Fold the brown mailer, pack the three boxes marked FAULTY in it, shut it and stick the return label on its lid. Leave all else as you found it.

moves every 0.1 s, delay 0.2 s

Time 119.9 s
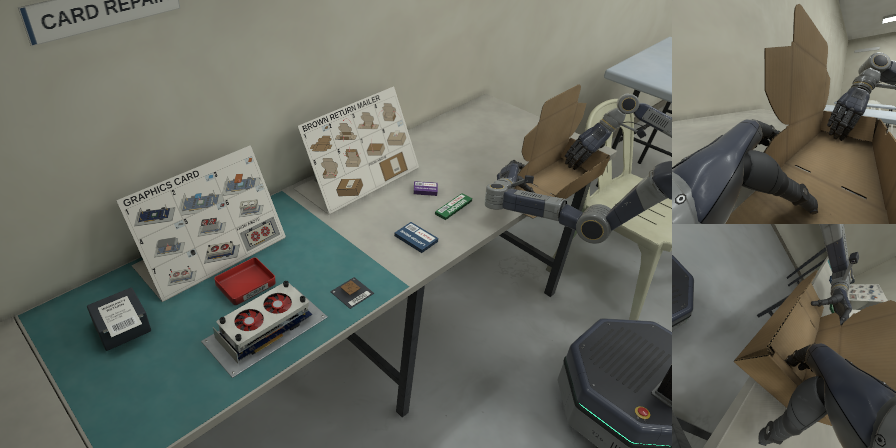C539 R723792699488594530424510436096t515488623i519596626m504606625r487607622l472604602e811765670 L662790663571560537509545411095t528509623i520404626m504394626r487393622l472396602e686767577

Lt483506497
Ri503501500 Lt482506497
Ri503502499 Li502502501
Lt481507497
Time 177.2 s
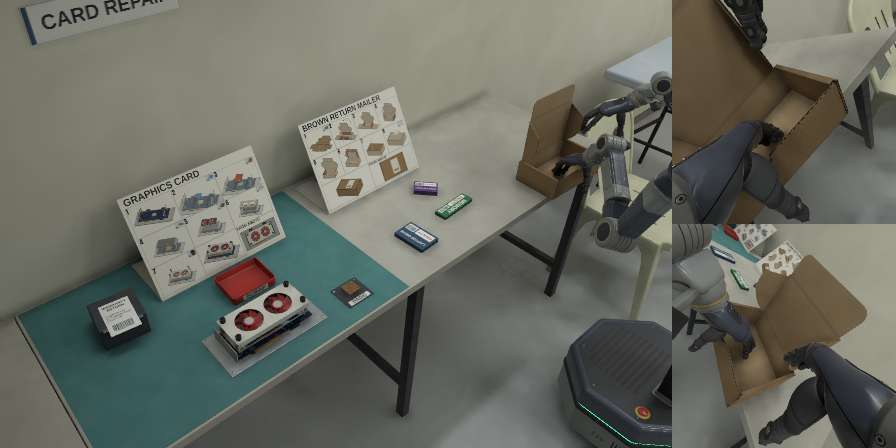C539 R732761694486599503403486517096t515488623i522606624m504606625r488607622l472605602e815767667 L705793668500600500538500408096t515513623i522394624m504394626r488393622l472396602e702775574

R510461547500497503500 L485503517
R496464551500497503500 L483504519
R482469549500497503500 L482504519m499495499
R469476547501497502500e481463531 L482504518
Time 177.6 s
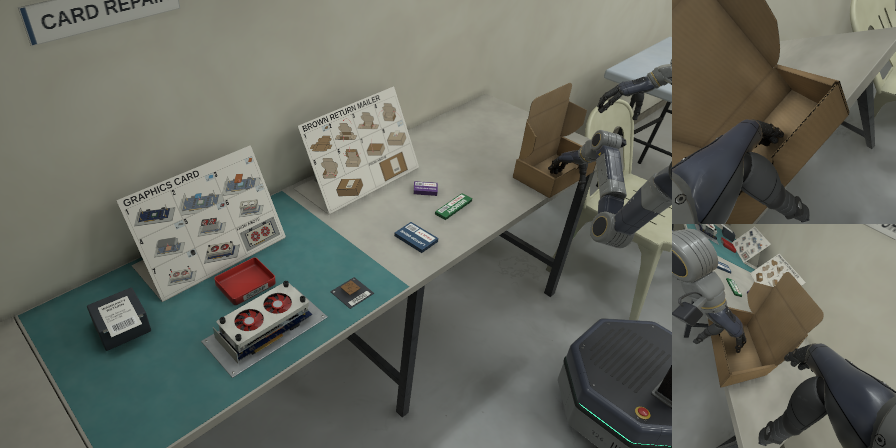C539 R743743710480598503403480514096t515488623i521606624m504606625r488607622l472605602e818755681 L701793673501600498538498408096t515513623i522394624m505395627r488393622l472396602e698772580

R461481547501497502500e475462527 L483506517t500499500
R458483547501498502500e468461523 L485510516
R467487535501499502500e473470515 L489511510m499499500
R485495516 L494511503
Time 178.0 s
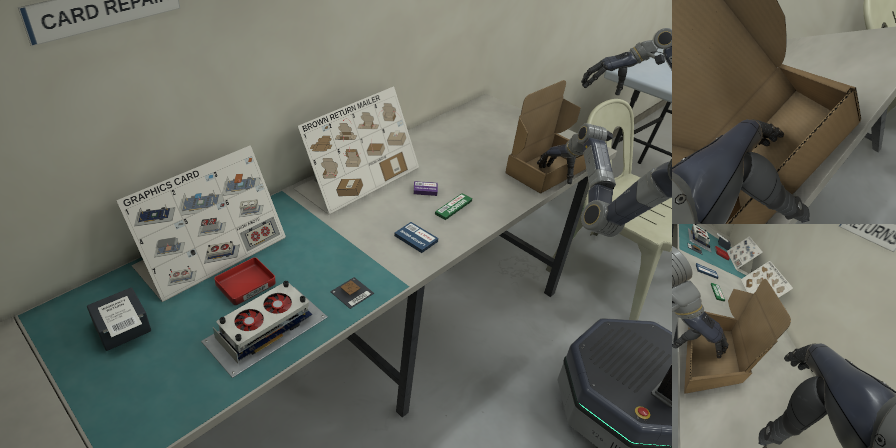C539 R729733731477597501403477508096t515488623i521606624m504606625r488607622l472605602e806737694 L694793682501600497538497407096t515512623i522394624m504392625r488393622l472396602e694767587

R496500504
hold
R499501500501500500500
hold
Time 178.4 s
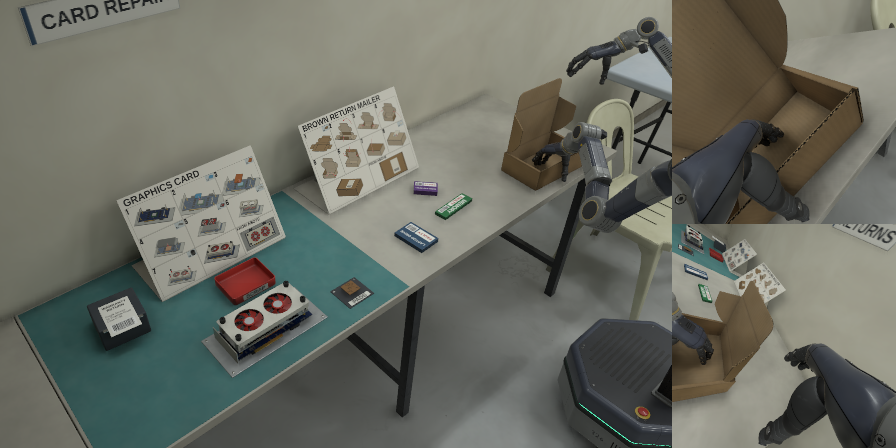C539 R723730738476597501403476508096t515488623i521606624m504606625r488607622l472605602e803733695 L692793685500600499538499407096t515512622i522394624m504394625r488393622l472396602e693767587

Lt500499500
Lm498496501
Lt500498500
R499499499 Lt500497500
L498510497
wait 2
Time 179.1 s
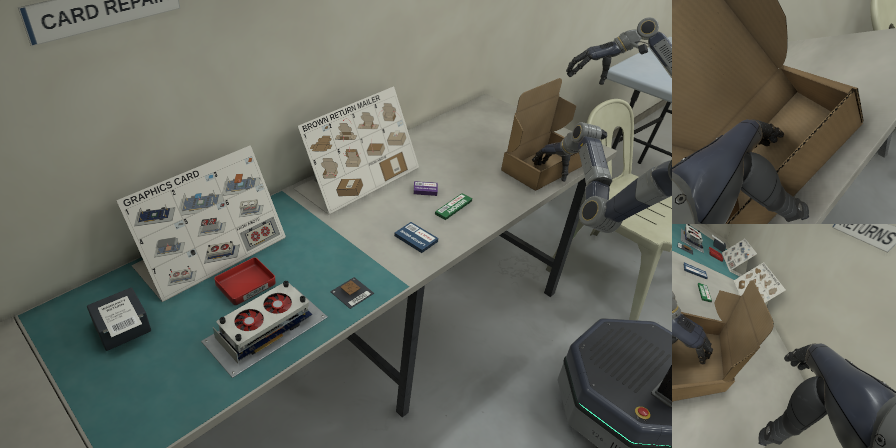C539 R723730738476597502403476507096t515488623i521606624m504606625r488607622l472605602e803734695 L692793685500600499538499407096t515509622i522394624m504394625r488393622l472396602e693767587

hold
hold
Lt500499501m498495500
hold
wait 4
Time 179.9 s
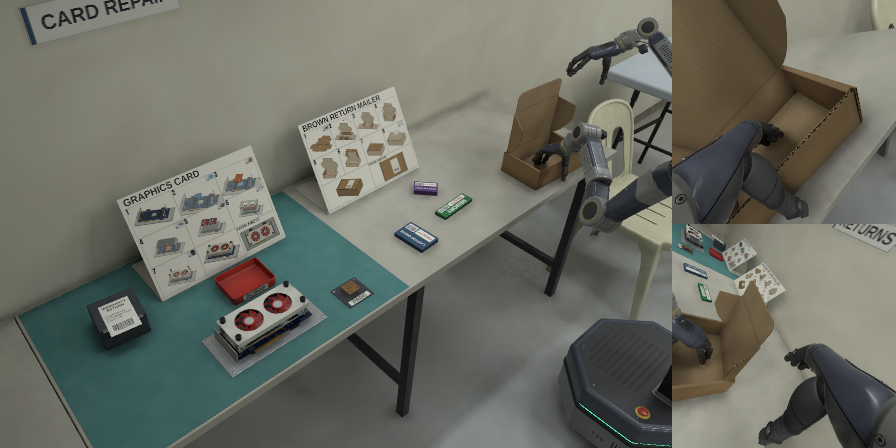C539 R723730738476597502403476507096t515488623i521606624m504606625r488607622l472605602e803734695 L692793685500600499538499407096t515508623i522394624m504393625r488393622l472396602e693767587

hold
R482498500500502500500 Lm499496501
R465497499500503500500
R461498489
R463500479
R464500475
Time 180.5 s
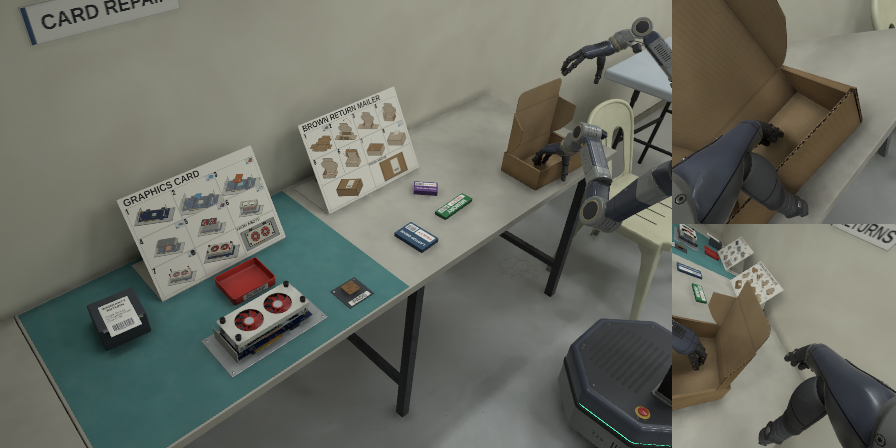C539 R715729738476597502403476510096t515488623i521606624m504606625r488607622l472605602e798732696 L692793685500600499538499407096t515508623i522394624m504393625r488393622l472396602e693767587

R469500474 Lm499498501
R488501472e499507497 Lt500503500m499501501
R509501471 Lt500504500m499503501
R519501471500501500500 Lm499504501
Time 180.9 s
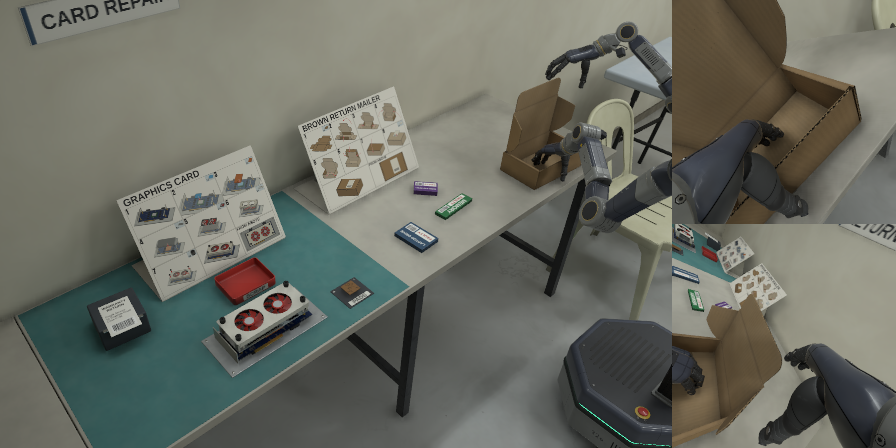C539 R699730726476597503403476510096t515488623i521606624m504606625r488607622l472605602e791733694 L692793685500600499538499407096t515508623i522394624m504388625r488393622l472396602e693767587

R519501470 Lt500501499m499505501
R517503470499501498500 Lm500507502
R515504470499502496500i500499500 Lm500508502
R514505469499503496500 Lt500500501m500509503
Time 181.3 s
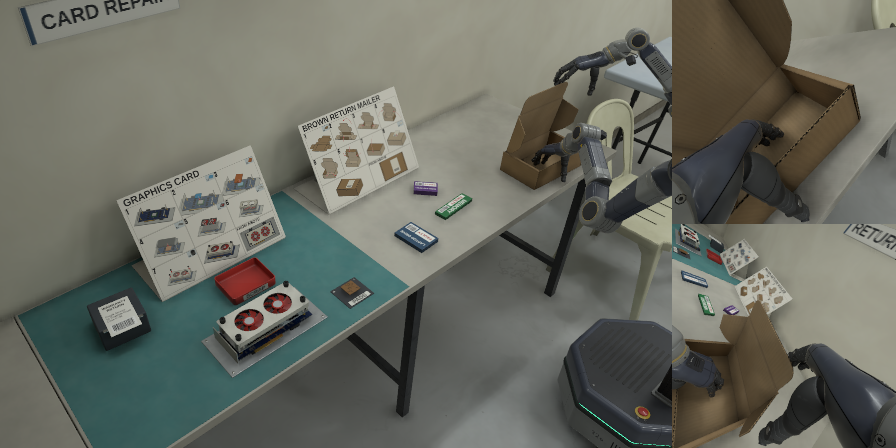C539 R707730713476597503404476511096t515488623i521606624m504606625r488607622l472605602e797740692 L692794685500600499538499407096t515512623i522394624m503388624r488393622l472396602e693767587

R514508469499503496500e509508496 Lm500509503
R514514472499503496500 Lm500510503
R513520475499504496500i502498501 Lm500511503
R509526478499504496500 Lm500512503
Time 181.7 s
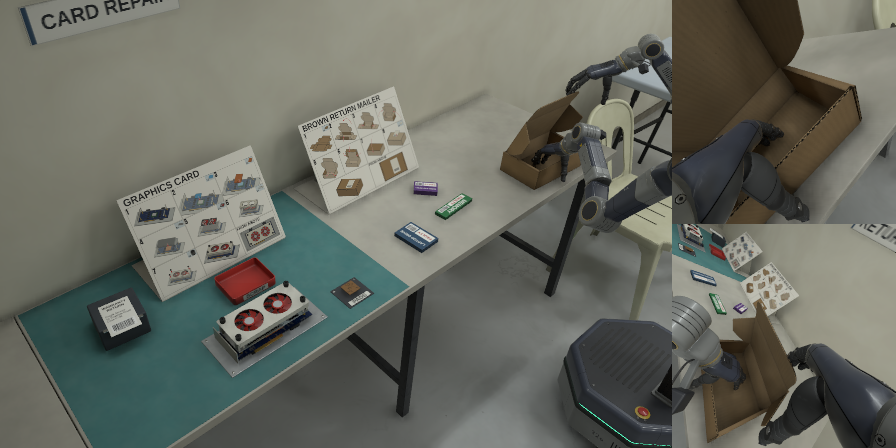C539 R713733702481598503403481516096t515488623i519607623m504606625r488607622l472605602e800743690 L692794685500600499538499407096t515512623i522394624m504389624r488393622l472396602e693767587

R505531482499503497500i504493503 Lt500499500
R498534489500503501500i504494503 Lm500513503
R493533497501504504500i503495502m502496502 Lt500498500m500514503
R493525502i501500500m502495502 Lm500515503
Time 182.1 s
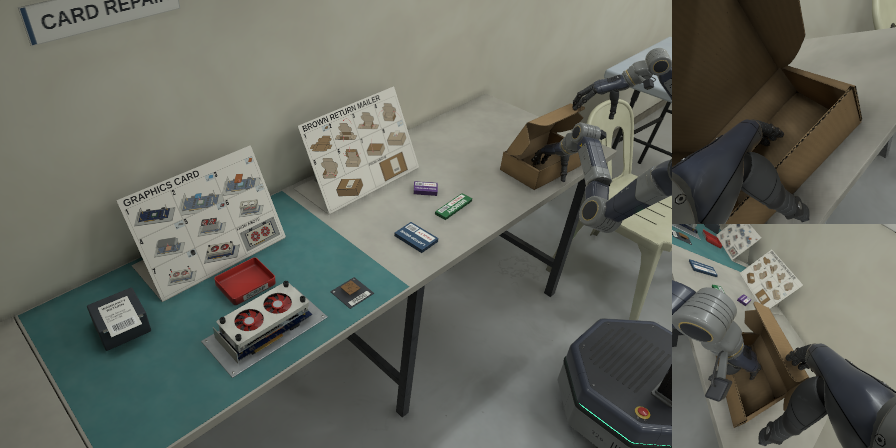C539 R717742693484599504404484524096t515488622i520607624m502610624r488607622l472605602e804752685 L692793685500600499538499407096t515512623i522394624m504389624r488393622l472396602e693767587

R496515503500500499500i499502499 Lt500498500m500516503
R508505500499501498500i498504499m500500499r500497500 Lm500517503
R521496494499502498500e511501499 Lt500498500m500517503
R527490491499502499500m500501500r499496501 Lm500517503
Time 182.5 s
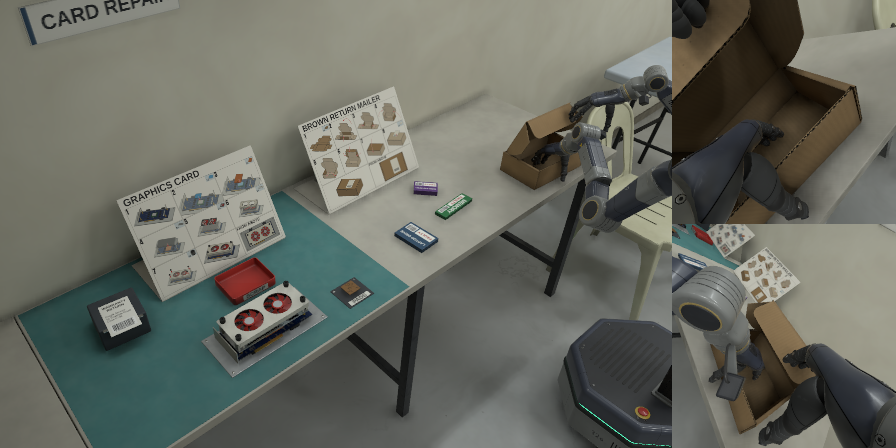C539 R716752693479598507406478528096t515488623i522602625m504605626r488609621l472605602e807761676 L692793685500600499538499407096t515510623i522394624m504390624r488393622l472396602e693767587

R527489492499502499500 L501505494m500518503
R522492496 L502484494
R518495500500501499500r500501500 L502461494t500502500m500516502
R517496501500502500500 L500444495t500504500m500497499e484479520
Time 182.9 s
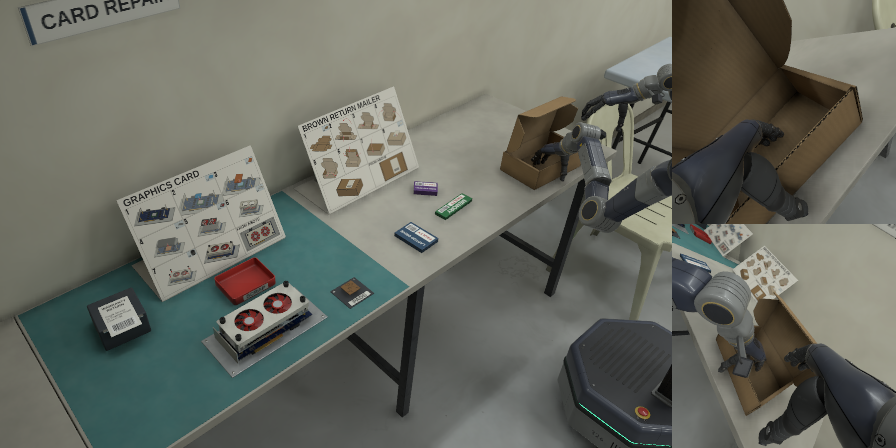C539 R727748689480598507407479531096t515488623i521606624m504606625r487605622l472605602e813762675 L692793685501600498538498407096t515508623i522394624m504398626r488393622l472396602e693766588

R517497500500502500500 L500443491m500488498
R517500500500502499500 L495453478500501500500m500488498
R516503500499503498500 L489466463502501501500m500492499
R515505499499503497500 L483479451503501501500
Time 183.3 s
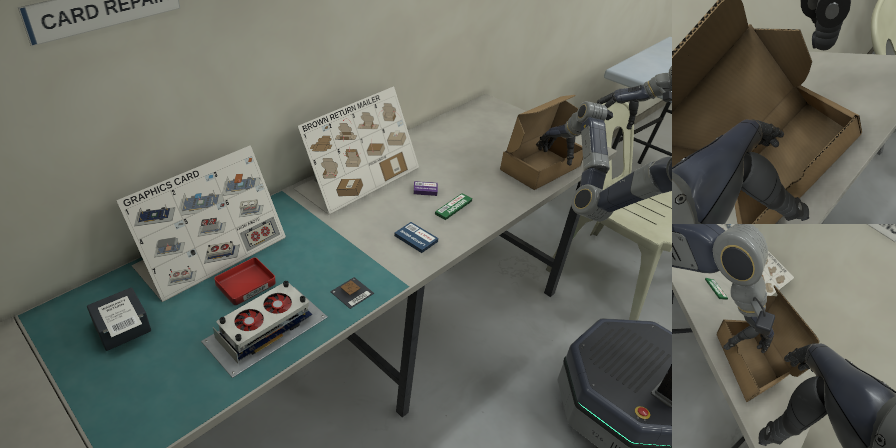C539 R734747690480598507408479533096t515488623i521606624m504606625r487606622l472605602e816763673 L692773682502600496538496408096t515512623i522394624m504401626r488393622l472396602e688760594

R513506499499504497500 L481488446503502501500
R512508499499504497500 L480492445502503501500
R512508499499504496500 L480492445502503501500
R511509499499504496500 L481492445503502501500
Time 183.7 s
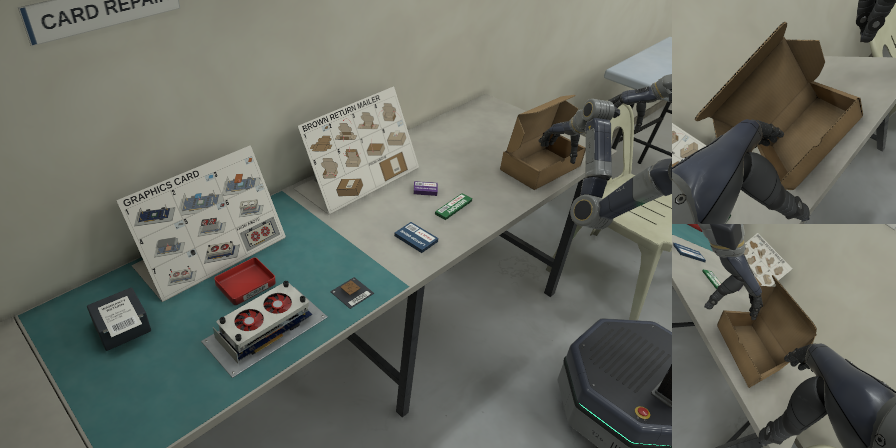C539 R741749690484598506409483538096t515488623i521606624m504606625r487606622l472605602e818764670 L686762663500600501536501407096t515512623i522394624m504394625r488393622l472396602e686764583

R510509499498503497500 L481492445503502501500e509512466
R511509499498503497500 L481492445503502501500
R510508499499504497500 L482492449503502501500
R506505499 L489495469
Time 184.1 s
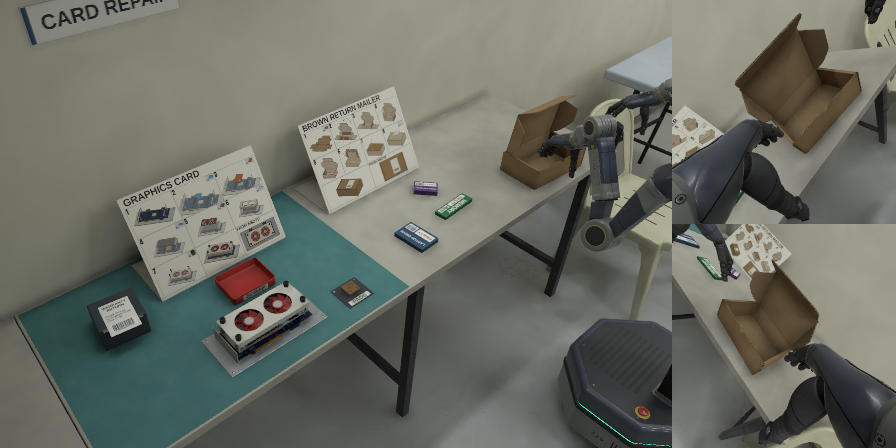C539 R746753690490599504411489544096t515488623i521606624m504606625r487606622l472605602e821767666 L676758637498600506532507406096t515512623i522394624m504393625r488393622l472396602e691772564

L497499489
hold
L500500500
hold
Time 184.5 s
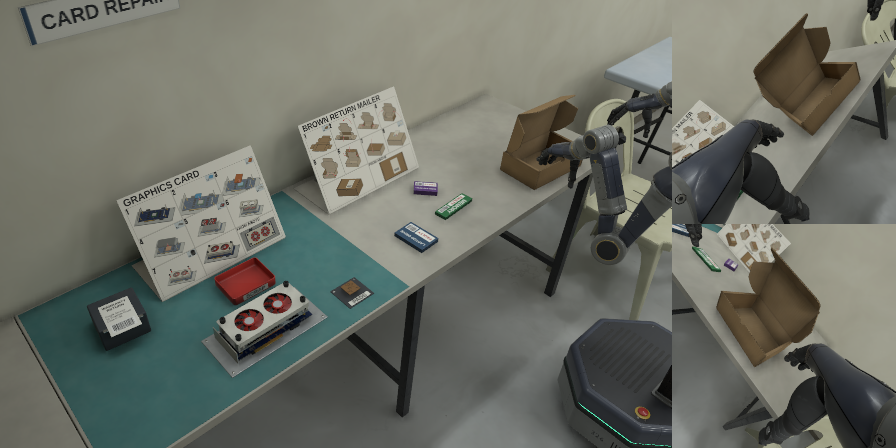C539 R749755690492600504412491547096t515488623i521606624m504606625r487606622l472605602e821768664 L672756626498600509531509405096t515512623i522394624m504393625r488393622l472396602e693773561

hold
R501499498 L501499498
R502499498 L501498498
L501498498
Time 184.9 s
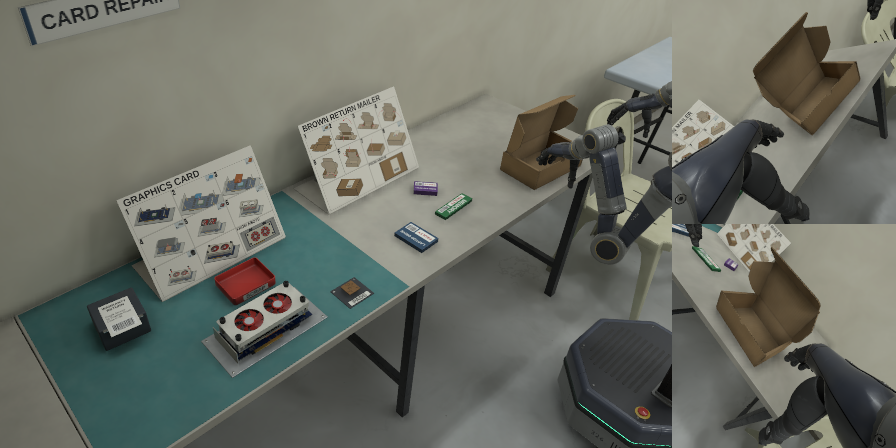C539 R748755690492600504412491547096t515488623i521606624m504606625r487606622l472605602e821768665 L672756626498600508531509405096t515512623i522394624m504393625r488393622l472396602e693773561

R501499499
hold
hold
hold
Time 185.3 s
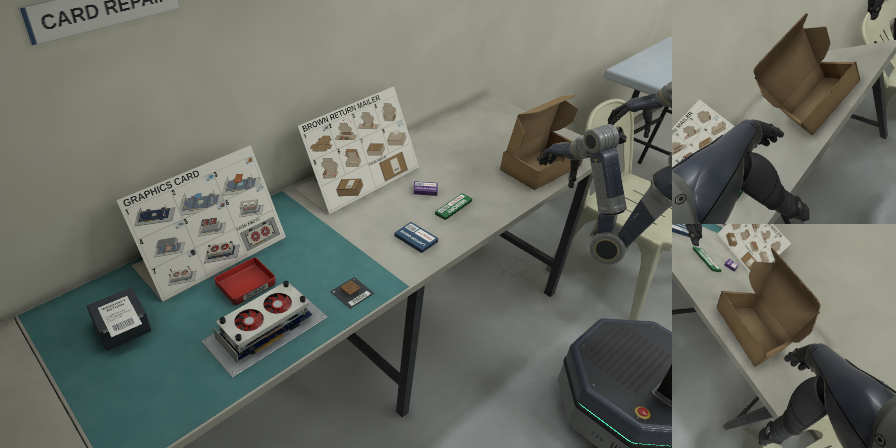C539 R749755690492600504412491547096t515488623i521606624m504606625r487606622l472605602e821768665 L672756625498600508531509405096t515512623i522394624m504393625r488393622l472396602e693773561

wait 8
R507500501 L483501491500488501500
R515500503501501501500 L465503483500475501500
R517499503501502502500e510504488 L459503480501471501500
R517499503501502502500 L458502481501471501500
R517499503501502501500 L458503481500471501500
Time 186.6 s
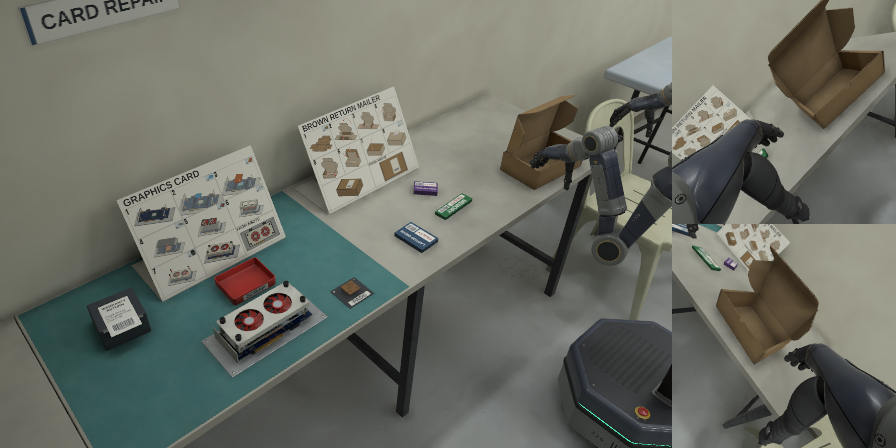C539 R753755691491599505413490548096t515488623i521606624m504606625r487606622l472605602e824769661 L662757621495600507553509416096t515512623i522394624m504393625r488393622l472396602e694774559

R517500503501502501500 L459503481500471501500
R517500504501502502500 L459503481500471502500
R517499504501501502500 L459503481500471502500e489495500
R517499503501501501500 L458502482500471502500e486493501
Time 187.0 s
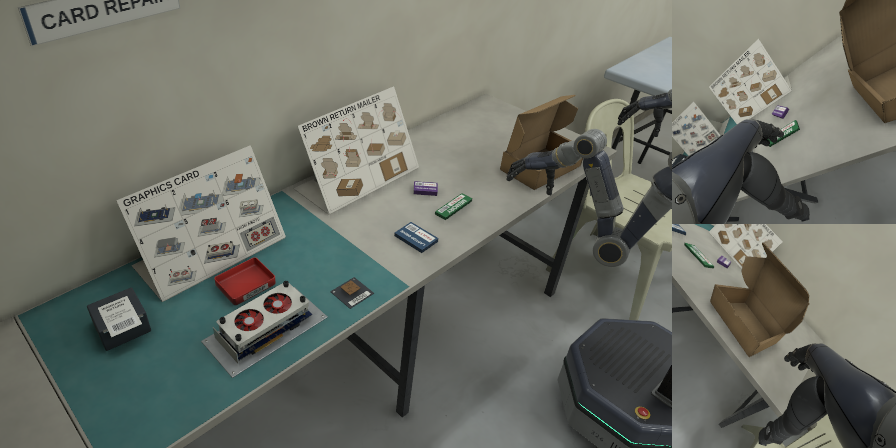C539 R760755693489599507414487550096t515488623i521606624m504606625r487606622l472605602e826772655 L643758613491600505584510447096t515512623i522394624m504393625r488393622l472396602e693773559

R517500503501502501500 L458502482500471502500
R516500503501502502500 L459504482500471501500
R516500503501502502500 L458506481500471501500
R517499504501502501500 L457508480500471502500
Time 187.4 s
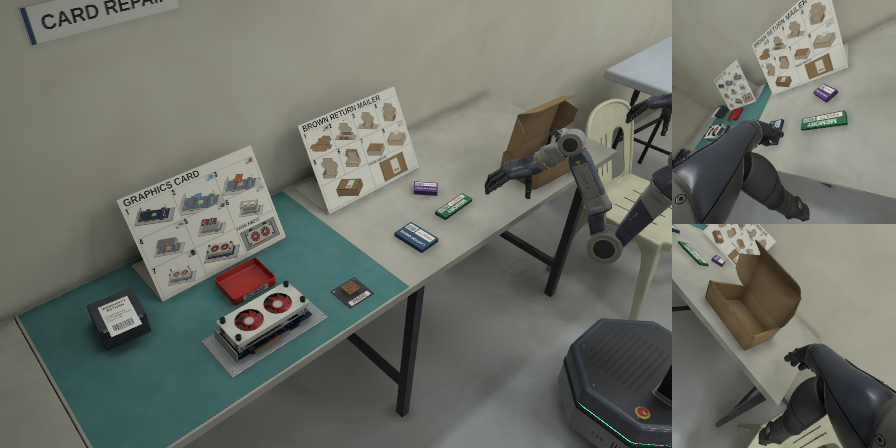C539 R767755695486599509416484552096t515488623i521606624m504606625r487606622l472605602e826774649 L624760604489599500599511488096t515512623i522394624m504393625r488393622l472396602e687770561

R517499503501501501500 L457511481500472502500
R517500504501501502500 L456515481500472502500
R517500504501502502500 L455518480500471502500e480483508
R517500503501502501500 L454520480500471502500e477478510
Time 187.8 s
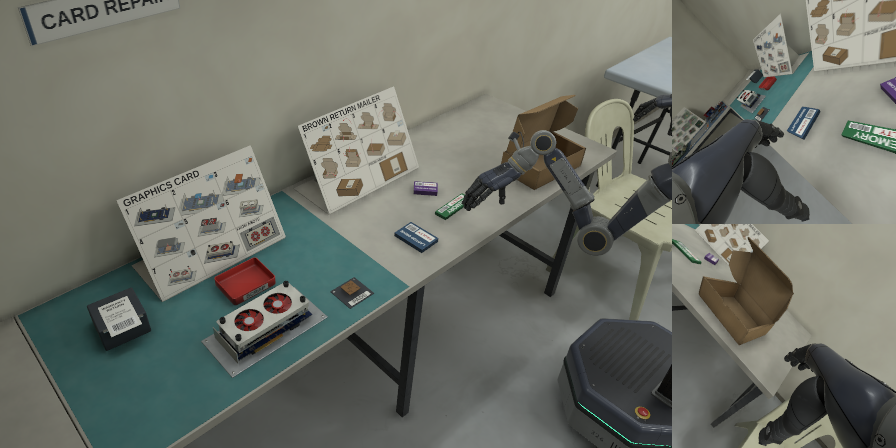C539 R774755696484598511418481553096t515488623i521606624m504606625r487606622l472605602e827775645 L605764596489599495594512531096t515512623i522394624m504393625r488393622l472396602e679765565

R516500502501501501500 L457519481500473501500e477476513
R510500502501501501500 L475512489500484501500e485484509
L493503496
L500499500500499501500
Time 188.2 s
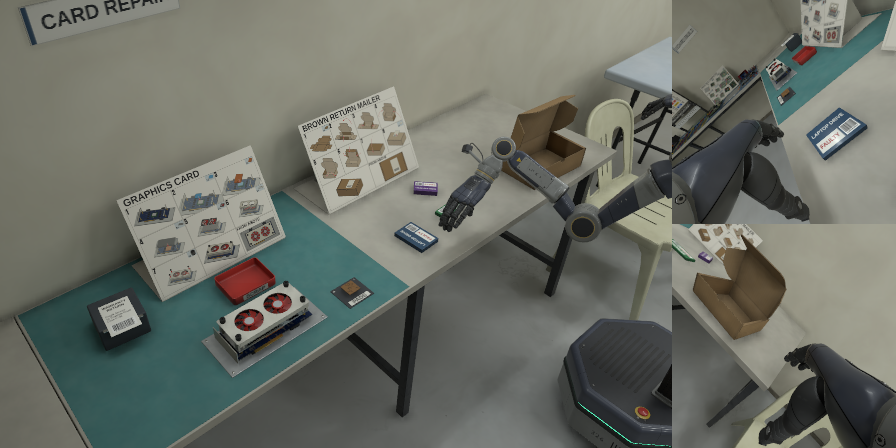C539 R781755698482598513419478555096t515488623i521606624m504606625r487606622l472605602e826776642 L587772588491599491576513564096t515512623i522394624m504393625r488393622l472396602e672757568

hold
hold
hold
hold
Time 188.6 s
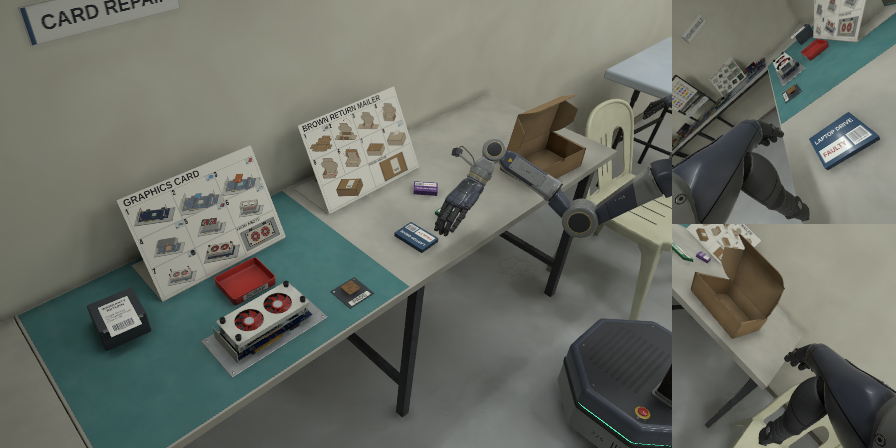C539 R781755698482597513420478555096t515488623i521606624m504606625r487606622l472605602e826776642 L585773587490599490572514568096t515512623i522394624m504393625r488393622l472396602e670755569

R501500500
L502499500
hold
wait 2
B503501500
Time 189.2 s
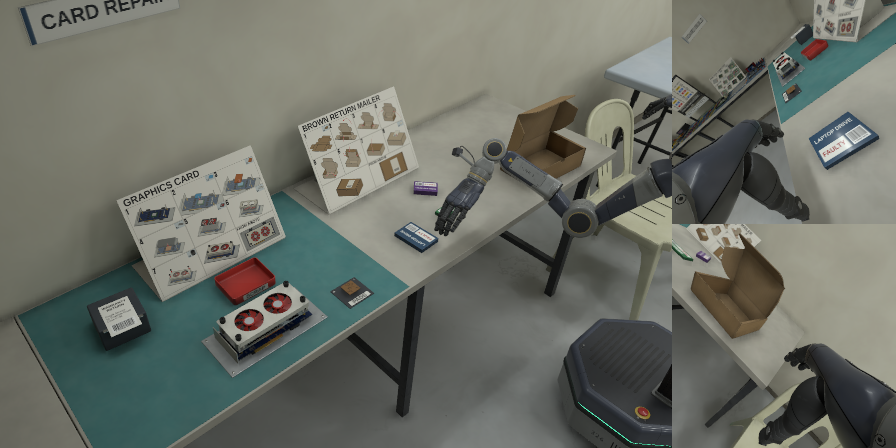C539 R781755698482597513420478555096t515488623i521606624m504606625r487606622l472605602e826776642 L585773587490599490572514568096t515512623i522394624m504393625r488393622l472396602e670756569

B512506501
B525514501
B536520501
B539521502
